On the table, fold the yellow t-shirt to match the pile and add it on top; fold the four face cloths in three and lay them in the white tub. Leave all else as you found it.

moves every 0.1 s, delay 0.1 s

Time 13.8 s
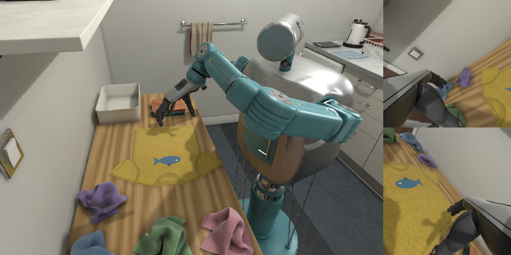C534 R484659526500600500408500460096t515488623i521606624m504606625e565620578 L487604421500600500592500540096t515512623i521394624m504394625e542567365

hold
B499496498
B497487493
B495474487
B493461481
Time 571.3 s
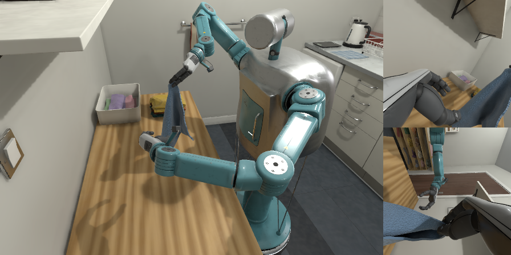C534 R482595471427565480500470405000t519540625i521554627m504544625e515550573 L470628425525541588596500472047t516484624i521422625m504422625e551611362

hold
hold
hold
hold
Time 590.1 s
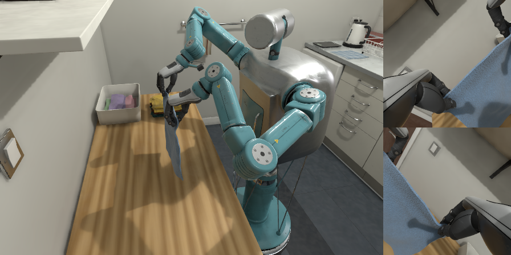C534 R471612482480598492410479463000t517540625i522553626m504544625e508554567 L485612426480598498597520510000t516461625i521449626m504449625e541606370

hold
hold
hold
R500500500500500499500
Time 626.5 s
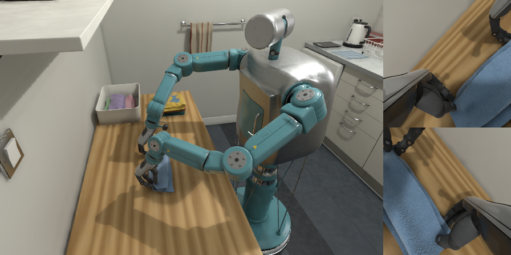C534 R452687476528595511412531464030t515524625i521569625m504569625e490600537 L459683421526596503596473510001t514467625i521451625m504451626e536628390

Rt500505500i500496500m500495500
Rt500505500i500496500m500495500
Rt500505500i500496500m500495500
Rt500505500i500496500m500495500
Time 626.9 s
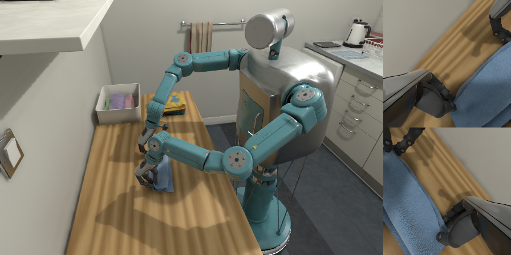C534 R452687476528595511412530464020t515529625i521564625m504563625e490600537 L459683421526596503596473510001t514467625i521451625m504451626e536628390

Rt500506500i500495500m500494500
Rt500506500i500495500m500494500
Rt499507499i500495500m500494499
Rt499508499i500495500m500494499
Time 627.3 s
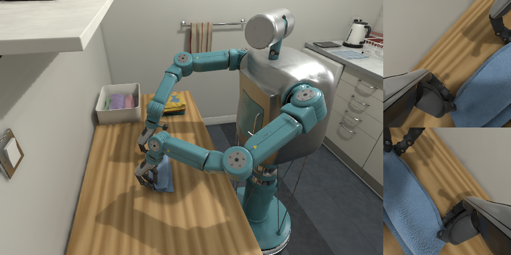C534 R452687476528595511412530464011t516532625i521560626m504557626e490600537 L459683421526596503596473510001t514467625i521451625m504451626e536628390

Rt499504499i500494500m500494500
Ri500493500m500494500
Ri500491499m500493499
Ri500490498m500493499
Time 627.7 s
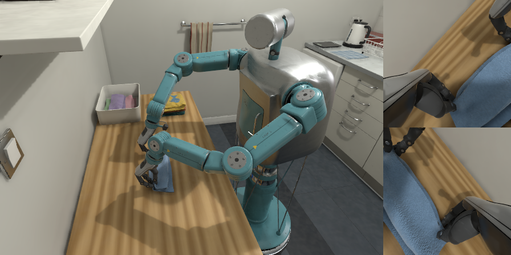C534 R452687476528595511412530464008t516532626i521556627m504553627e490600537 L459683421526596503596473510001t514467625i521451625m504451626e536628390

Rt500514496i500490496m500495497
Rt502530489i498482492m501490494
Rt505544479i497474486m502486491
Rt505546476i495472484m502484490
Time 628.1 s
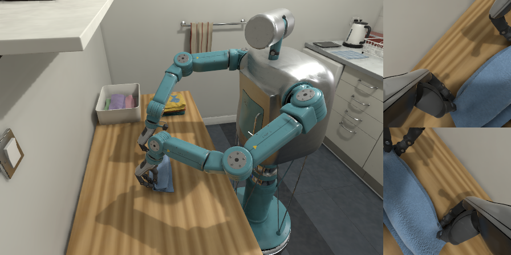C534 R452687476528595511412531464004t516532625i524552626m503551626e490600537 L459683421526596503596473510001t514467625i521451625m504451626e536628390

Ri494473485
R500501500i496472484
R501502500
Ri496471484
R502502501
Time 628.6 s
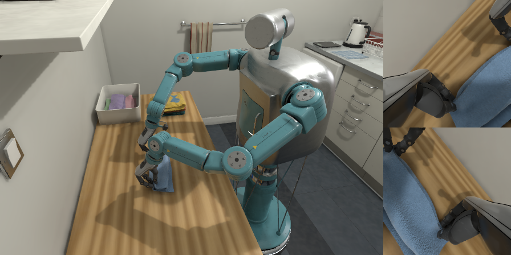C534 R452687476528595511412530464003t515533625i522552626m504551626e490600537 L459683421526596503596473510001t514467625i521451625m504451626e536628390

R503502501
R503503501
R503503501
R504503502
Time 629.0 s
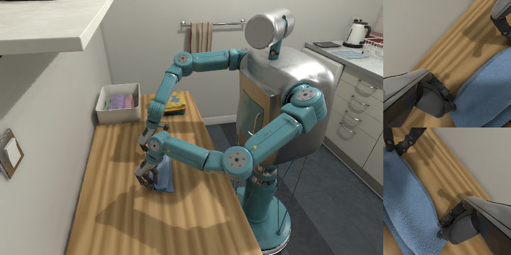C534 R453688476528595511412530464003t516533625i522552626m504551626e490600537 L459683421526596503596473510001t514467625i521451625m504451626e536628390

R505503502
R505503502
R504503502
R504503502
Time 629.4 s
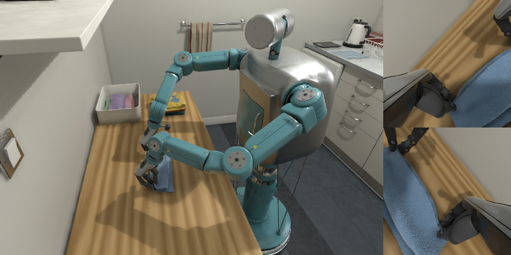C534 R454688476528595511412530464003t516533625i522552626m504551626e490599538 L459683421526596503596473510001t514467625i521451625m504451626e536628390

hold
R503503501
R502503501
hold
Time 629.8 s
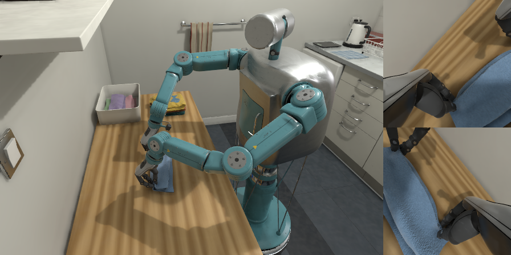C534 R455688476528595511412530464003t516533625i522552626m504551626e490599539 L459683421526596503596473510001t514467625i521451625m504451626e536628390

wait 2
R501499501500500500500 L502498500500500502500
R501495501500500502500 L504496501500500503500
R500490501499500504500 L506494502499500504500
R500486500498500505500 L507492502499500504500
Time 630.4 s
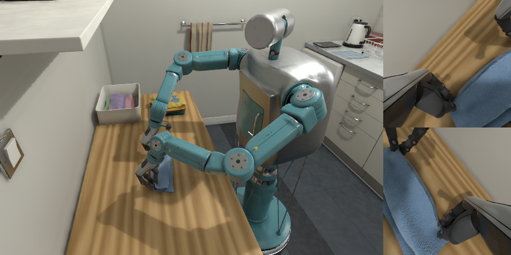C534 R455687477527596511411529464003t516533625i522552626m504551626e490598539 L460682421524597503597476510001t514466625i521451625m504451626e537629388

R499484500498500505500 L507491502500500504500
R499485500498500505500 L507490502500500505500
R499484500498500505500m502483490e500487506 L507489502499500505500
R499484500498500505500e501486507 L507489501499500504500
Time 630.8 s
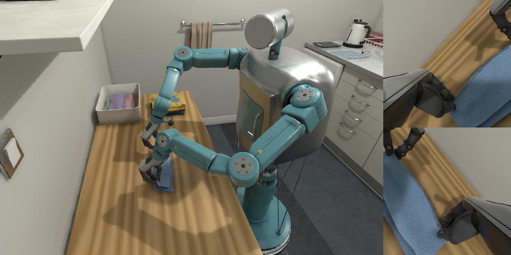C534 R455680476520598508409521463003t516533625i522552626m504551626e490594543 L463678422517598502598483510001t514466625i521451625m504450626e540630384

R499484500498500506500 L506488501500500504500
R499485500498500506500 L505487501500500504500
R500489500498500504500 L505490501500500503500
R499492499498500503500 L503493501500500502500
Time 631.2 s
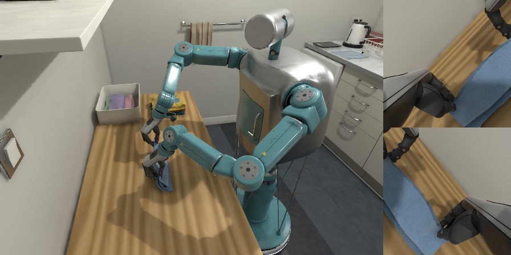C534 R454674476511599505408512463003t515534625i522552626m503552627e490589546 L465673422511599501599489510000t514466625i521451625m504450626e543630380

R499496499 L501496500
L500498500500500501500e499497498
L500500500
hold
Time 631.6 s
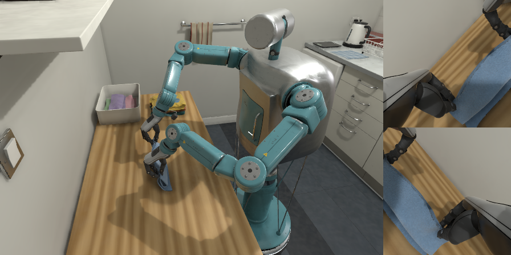C534 R454672476509600503408509463003t515534625i522553626m503552627e490588547 L466671422508600501599492510000t514466625i521451625m504450626e543629379

hold
R500493501500500501500 L501494500499500501500
R500486502499500503500 L503488500499500502500
R500479503498501505500 L504481500499500504500
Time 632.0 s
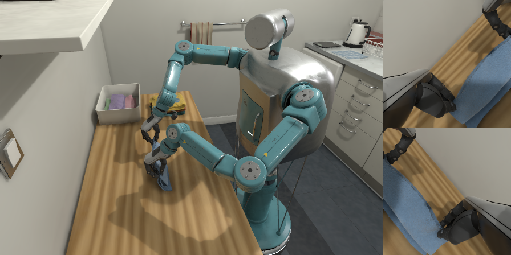C534 R454671476508600504408509463003t515534625i522553626m503552627e491588547 L466670422508600501599492510000t514466625i521451625m504450626e543629378

R501475502498501505500e503485509 L503477500499500505500
R500473501498500504500e503484506 L501474500500500504500
R498473500499500503500e504483507 L499474500500500503500
R497473499499500503500 L498473500500500503500
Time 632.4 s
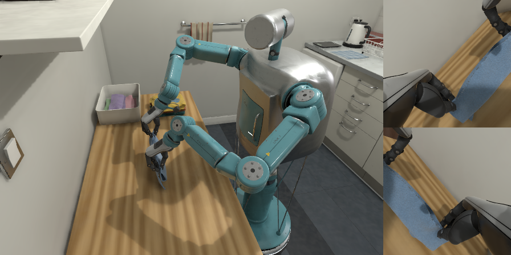C534 R453661477501600501407501463003t515534625i522553626m503552627e492582551 L467661422501600500599499510000t514466625i521451625m504450626e544627376

R497473499 L497472499500500503500
R496473499499500502500 L496473498499500502500
R495473499499500502500 L495473499499500502500
R495473499499500502500 L494473499500500502500
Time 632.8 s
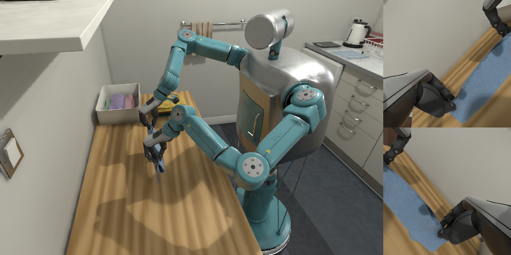C534 R452649477498600499407498463003t515534625i522553626m503552627e493577553 L465649422497600499599503510000t514466625i521451625m504450626e542622375

R494473498500500502500e504486500 L493473499500500502500
R493473498500500502500e504486499 L493474498
R492475498e504488500 L493475498500500502500
R493481498499500501500e503491499 L493481498
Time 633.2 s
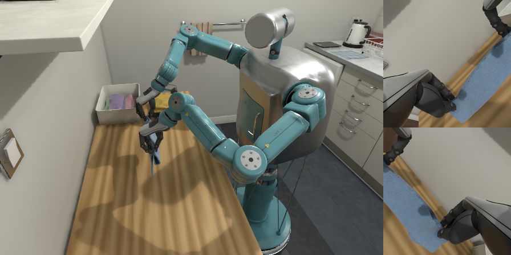C534 R449637476495600499407494463003t515534625i522553626m503552627e495571554 L463637421495600499599505510000t514466625i521451625m504450626e539616376

R495486498e502494499 L495486499500500501500
R498492499 L498492500
hold
hold
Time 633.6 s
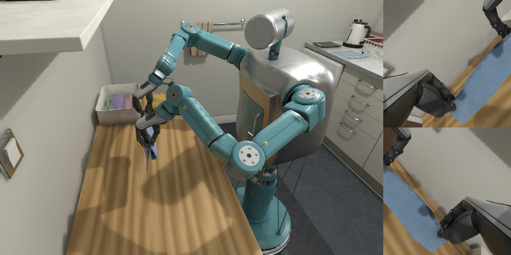C534 R447631475494600498407493463003t515534625i522553626m503552627e496568554 L461631421493600499599507510000t514466625i521451625m504450626e537614377

R500500500
hold
L500500500 B500498500
B500493500
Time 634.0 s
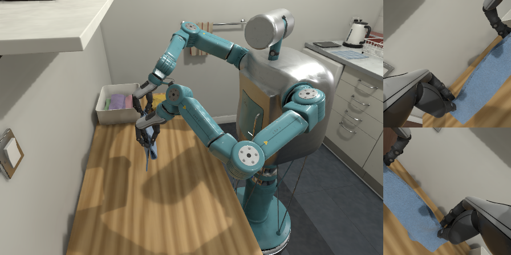C534 R447631475494600498407493463003t515534625i522553626m503552627e496568554 L460631421493600499599507510000t514466625i521451625m504450626e537613377

B501486500
B501479500
B502472500
B502465500
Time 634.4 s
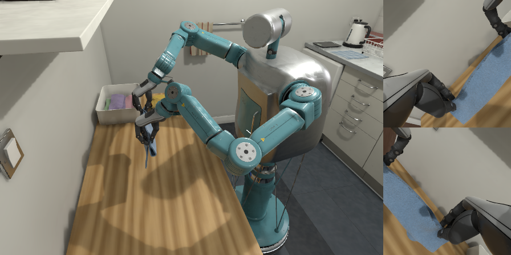C534 R445631480494600498407493463003t515534625i522553626m503552627e494568559 L459631426493600499599507510000t514466625i521451625m504450626e535613382

B502459500
B502453500
B503448500
B503444500
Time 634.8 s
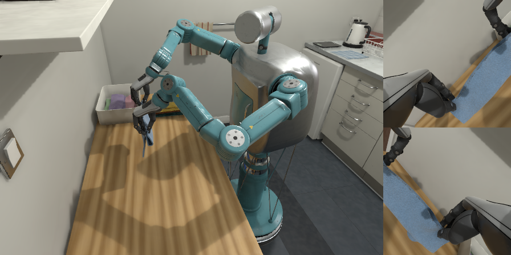C534 R440631498494600498407493463003t515534625i522553626m503552627e489568576 L454631443493600499599507510000t514466625i521451625m504450626e530614399

B503440500
B504436500
B504434500
B504432499
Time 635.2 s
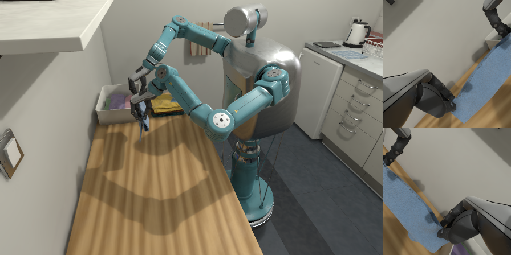C534 R432631523494600498407493463003t515534625i522553626m503552627e481568602 L446631469493600499599507510000t514466625i521451625m504450626e522613425

B503430499
B503430500
B504430500
B504431500
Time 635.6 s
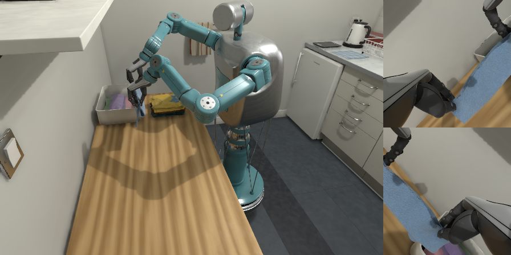C534 R423631553494600498407493463003t515534625i522553626m503552627e472568631 L436631499493600499599507510000t514466625i521451625m504450626e513613455

B504433500
B504436500
B503439500
B503442500
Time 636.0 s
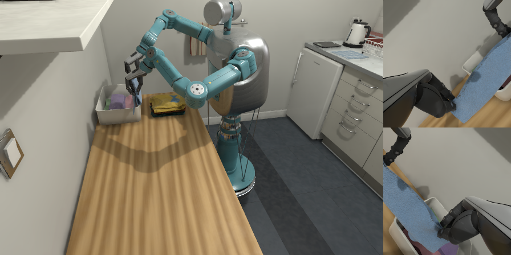C534 R414631582494600498407493463003t515534625i522553626m503552627e463568660 L427631528493600499599507510000t514466625i521451625m504450626e503613483

B503446500
B503452500
B502458500
B502464500
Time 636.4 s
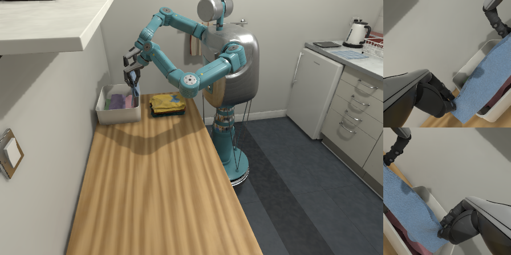C534 R407631605494600497407493463003t515534625i522553626m503552627e456568683 L420631551493600499599507510000t514466625i521451625m504450626e496613507

B501470500
B501476500
B501483500
B501491500
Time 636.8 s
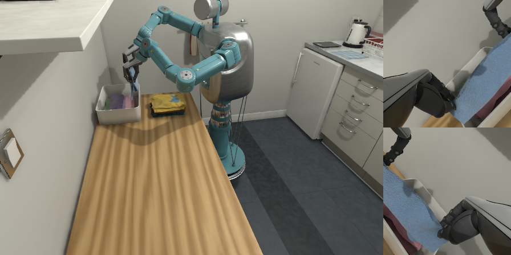C534 R403631619494600498407493463003t515534625i522553626m503552627e452568697 L416631564493600499599507510000t514466625i521451625m504450626e492613520

hold
hold
hold
hold
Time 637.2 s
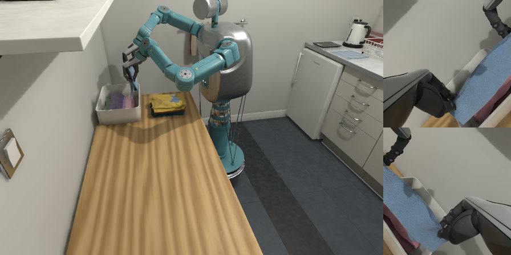C534 R402631620494600498407493463003t515534625i522553626m503552627e451568699 L415631566493600499599507510000t514466625i521451625m504450626e492613522

hold
hold
hold
hold
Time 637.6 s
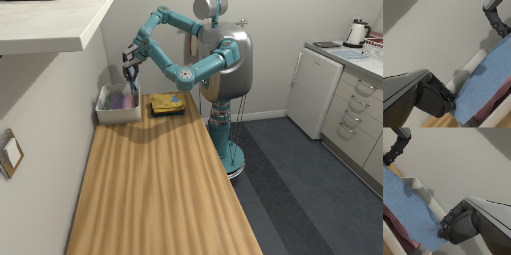C534 R402631620494600498407493463003t515534625i522553626m503552627e451568699 L415631566493600499599507510000t514466625i521451625m504450626e492613522

R500504500500500499500 L499503500500500498500
R499508500501500497500 L499507500500500496500
R499512500502500495500 L498511500501501495500
R498515500502501495500 L498514500501501493500
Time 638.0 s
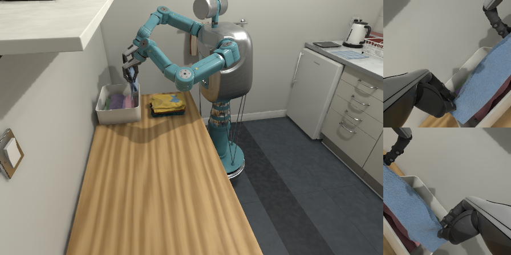C534 R402633620497600499407497463003t515534625i522553626m503552627e451569698 L415633566497600499599503510000t514466625i521451625m504450626e491614523

R498516500502501494500 L498514500501500492500
R498517500503500494500 L497514501501500492500i497527484
R498516500503500494500 L497514500501501493500
R499516499502500494500 L497515499500501493500
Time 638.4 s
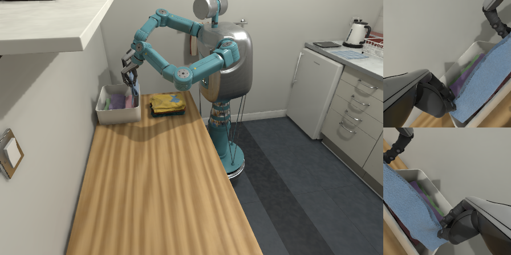C534 R402640621506600502407506464003t515534625i522553626m503552627e449573695 L414639566509600501599491509000t514466625i521451625m504451626e489614526

R499516499502500495500i496470484 L497515499500500493500
R498517500502500496500 L497514499501500494500
R498516500501500496500e497507492 L497514500501500494500
R498516499501500496500t506545476 L496515499500500494500
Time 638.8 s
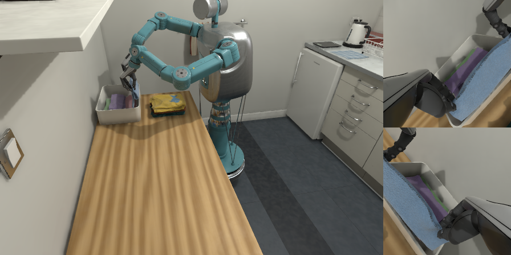C534 R401647621513599505408514464003t515534625i521552626m503551627e447577692 L414646566519598502598481509000t514466625i521451625m504451626e487615529

R497516499502500496500 L496515499500500494500
R497516499502501496500 L496514499501500495500
R498513499501500496500 L497511499501500496500
R499508500501500497500 L498508500500500497500
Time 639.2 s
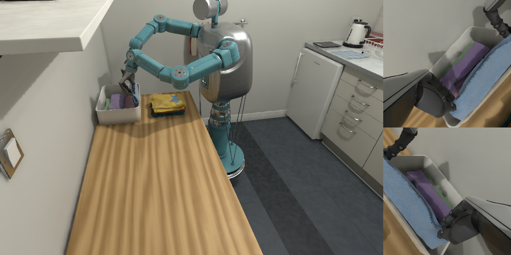C534 R400654620519598508409521465003t515533625i521552626m503551626e446581688 L412652565527596503596473508000t514466625i521451625m504451626e485615532

R500504501
R500501500 L499501500
hold
hold
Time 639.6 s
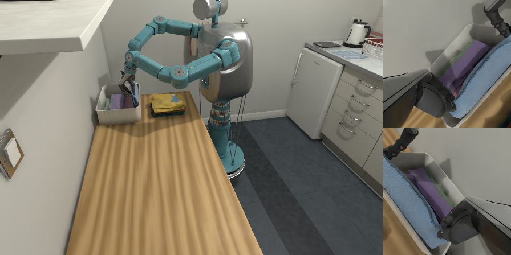C534 R400656620521597508409523465003t515533625i521552626m503551626e446583687 L412653565529596502595471509000t514466625i521451625m504451626e485616534

hold
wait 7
R499504500 L499503499500500499500
R497507499500500499500 L497506499501500498500
R495510498 L494509499
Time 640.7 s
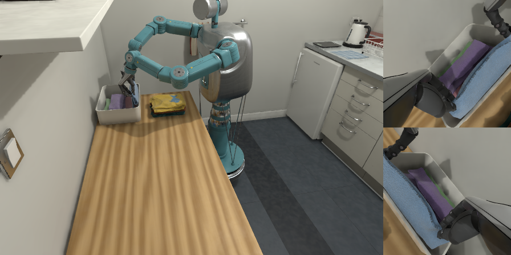C534 R400656620521597508409523465003t515533625i521552626m503551626e446583687 L412654565529596502595471509000t514466625i521451625m504450626e485616534

R493511498 L492510498500500499500
R490510498 L490510497
R489509498 L488509497500500501500
R489508497 L488509497500500502500
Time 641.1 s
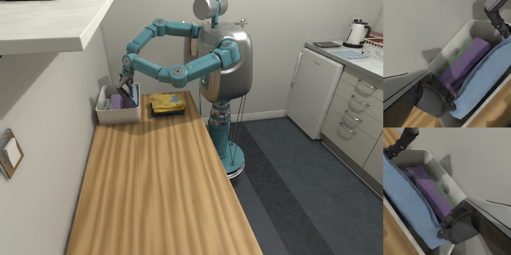C534 R397660619522597508409524465003t515533625i521552626m503551626e445587684 L408658565531595503595469508000t514466625i521451625m504450626e483615537

R489508497 L488509497500500502500
R489508497500500501500 L489509497500500503500
R490509497500500502500 L489510497499500504500
R490509498 L490511497499500504500
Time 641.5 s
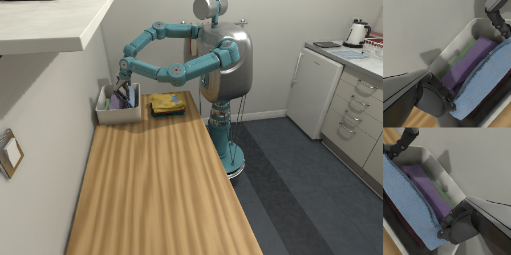C534 R392664618522597508409523465003t515533625i521552626m503551626e445591680 L403662563528596503596472508000t514466625i521451625m504450627e482615541

R491509498499500502500 L490511497500500504500
R491510498499500503500 L491511497500500504500
R491509498499500503500e501505493 L491511498499500504500
R492509498499500503500 L491512498499500505500
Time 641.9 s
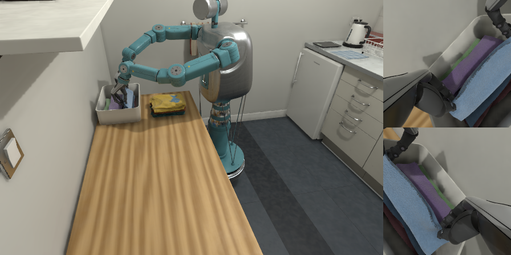C534 R388668617519598507409520465003t515533625i521552626m503551626e445595677 L399666562523597503597477509000t514466625i521451625m504450627e481617543

R492509497498500504500 L492512498500500505500
R492510498498500504500 L492512497500500505500
R492510498498500504500 L491512497499500505500
R492510498498500505500 L491512498499500505500
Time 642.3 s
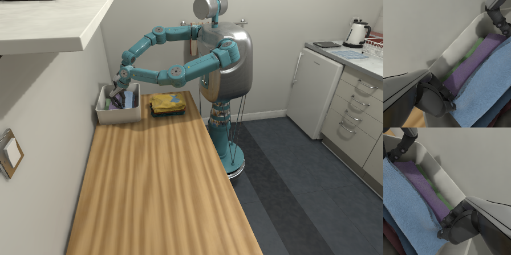C534 R384672616514599505408515464003t515533625i521552626m503551626e445597675 L395672561516599502598484509000t514466625i521451625m504450627e482619545

R493510498498500505500 L492512498499500505500
R495509499499500504500 L494509499500500505500
R496506499499500503500 L496507499500500504500
hold
